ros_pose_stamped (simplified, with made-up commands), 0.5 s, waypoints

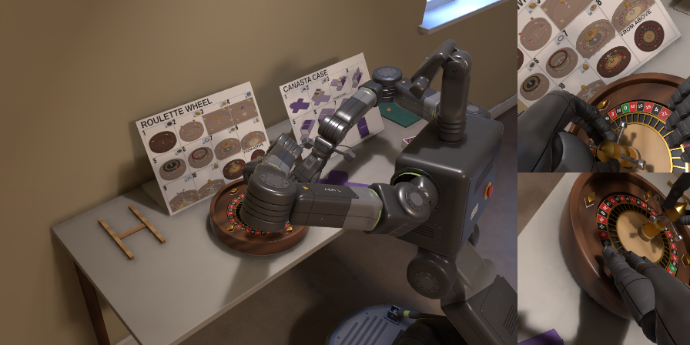R 387 28 818, -6 -16 -99, 38 91 -17, 30, tips 56 104 75, 27 143 97, 4 154 101, -18 145 97, -40 123 85. L 464 181 902, -1 1 -100, -97 24 1, 18, tips 14 -27 124, 24 -59 125, 6 -61 126, -11 -43 56, -22 -42 51. Base. Camera -211 1104 1824, 48 -64 -60, -80 -60 1
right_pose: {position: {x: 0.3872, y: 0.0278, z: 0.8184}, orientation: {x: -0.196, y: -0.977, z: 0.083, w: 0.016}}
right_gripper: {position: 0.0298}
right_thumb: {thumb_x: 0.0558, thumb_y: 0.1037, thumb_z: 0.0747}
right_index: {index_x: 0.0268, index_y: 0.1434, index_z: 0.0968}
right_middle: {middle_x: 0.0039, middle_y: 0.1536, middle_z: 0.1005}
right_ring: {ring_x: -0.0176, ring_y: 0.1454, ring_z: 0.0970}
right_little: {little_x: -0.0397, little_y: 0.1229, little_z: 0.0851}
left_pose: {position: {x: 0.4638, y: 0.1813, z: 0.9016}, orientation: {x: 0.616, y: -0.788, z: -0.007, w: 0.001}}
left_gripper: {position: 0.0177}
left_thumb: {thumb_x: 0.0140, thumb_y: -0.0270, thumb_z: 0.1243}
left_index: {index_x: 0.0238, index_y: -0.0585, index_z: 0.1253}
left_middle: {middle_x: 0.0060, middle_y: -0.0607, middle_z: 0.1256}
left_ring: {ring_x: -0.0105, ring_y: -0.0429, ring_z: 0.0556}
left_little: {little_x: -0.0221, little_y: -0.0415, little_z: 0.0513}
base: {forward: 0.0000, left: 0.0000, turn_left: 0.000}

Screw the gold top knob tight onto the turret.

right_pose: {position: {x: 0.3871, y: 0.0276, z: 0.8179}, orientation: {x: -0.196, y: -0.977, z: 0.085, w: 0.017}}
right_gripper: {position: 0.0290}
right_thumb: {thumb_x: 0.0560, thumb_y: 0.1038, thumb_z: 0.0746}
right_index: {index_x: 0.0269, index_y: 0.1436, index_z: 0.0972}
right_middle: {middle_x: 0.0047, middle_y: 0.1521, middle_z: 0.1031}
right_ring: {ring_x: -0.0177, ring_y: 0.1450, ring_z: 0.0975}
right_little: {little_x: -0.0397, little_y: 0.1225, little_z: 0.0854}
left_pose: {position: {x: 0.4642, y: 0.1812, z: 0.9023}, orientation: {x: 0.434, y: -0.901, z: 0.001, w: -0.001}}
left_gripper: {position: 0.0030}
left_thumb: {thumb_x: 0.0132, thumb_y: -0.0387, thumb_z: 0.1214}
left_index: {index_x: 0.0223, index_y: -0.0517, index_z: 0.1230}
left_middle: {middle_x: 0.0056, middle_y: -0.0541, middle_z: 0.1228}
left_ring: {ring_x: -0.0108, ring_y: -0.0432, ring_z: 0.0551}
left_little: {little_x: -0.0213, little_y: -0.0406, little_z: 0.0522}
base: {forward: -0.0001, left: -0.0001, turn_left: 0.000}
